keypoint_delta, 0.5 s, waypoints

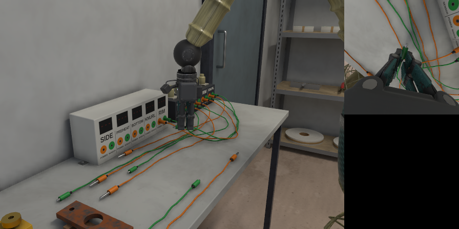R 42 340 920, -2 100 0, -10 0 100, 11. Camera 433, 0 32 95, 100 1 0

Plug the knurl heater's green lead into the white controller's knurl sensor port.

R468504560488499518513499493
